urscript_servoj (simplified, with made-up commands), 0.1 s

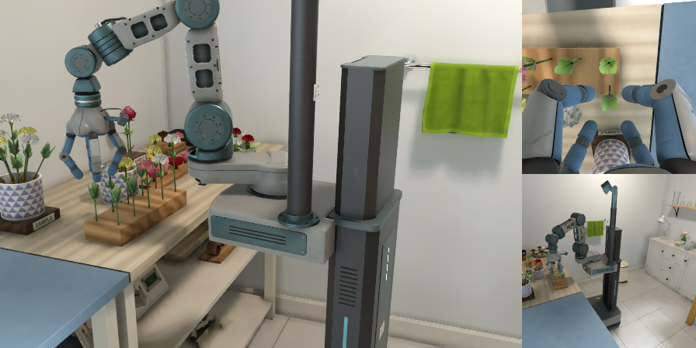R joints -26 -3 -4 126 0 59 -19, 454 205 978, -1 -1 -100, 68 73 -1, 55, tips 0 -37 157, 37 0 157, 0 37 157, -37 0 157. Torso joints 584. Base. Camera -454 1178 1385, 41 -86 -31, -90 -43 1
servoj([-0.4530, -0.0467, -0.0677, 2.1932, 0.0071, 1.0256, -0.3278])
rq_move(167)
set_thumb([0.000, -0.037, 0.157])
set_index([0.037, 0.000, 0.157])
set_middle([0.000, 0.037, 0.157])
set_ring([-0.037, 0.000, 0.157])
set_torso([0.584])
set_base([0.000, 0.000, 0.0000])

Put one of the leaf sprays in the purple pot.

servoj([-0.4428, -0.0441, -0.0048, 2.2053, -0.0018, 0.9433, -0.3327])
rq_move(196)
set_thumb([0.000, -0.027, 0.154])
set_index([0.023, 0.000, 0.153])
set_middle([0.000, 0.023, 0.153])
set_ring([-0.023, 0.000, 0.153])
set_base([0.000, 0.000, -0.0002])
